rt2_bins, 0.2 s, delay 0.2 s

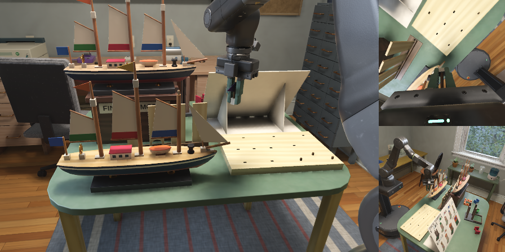R 599 25 255, 0 0 -100, -75 -66 0, 14. Base. Camera -97 303 524, 88 -18 -44, -19 -98 2

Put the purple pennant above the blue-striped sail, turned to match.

0 126 149 139 129 128 99 255 128 128 128
